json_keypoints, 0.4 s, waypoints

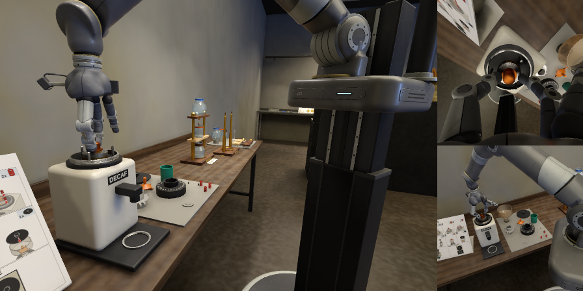R 670 -254 269, 0 0 -100, -32 -95 0, 33, tips 0 -29 176, 30 125 157, 0 27 178, -30 125 157. Base. Camera 712 381 388, -54 -81 -21, -84 55 3
{"arm": {"points": [669.3, -253.9, 388.5, 678.0, -229.3, 268.5, 661.3, -279.2, 268.6], "thumb": [0.0, -28.9, 176.1], "index": [30.3, 125.0, 156.7], "middle": [0.0, 27.0, 178.2], "ring": [-30.3, 125.0, 156.7]}, "base": [0.0, 0.0, 0.000]}

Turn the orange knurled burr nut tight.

{"arm": {"points": [671.2, -254.0, 389.5, 656.8, -231.9, 269.5, 685.1, -276.1, 269.4], "thumb": [0.0, -28.8, 176.2], "index": [30.3, 125.0, 156.9], "middle": [0.0, 26.9, 178.2], "ring": [-30.3, 125.0, 156.9]}, "base": [0.1, 0.0, 0.000]}
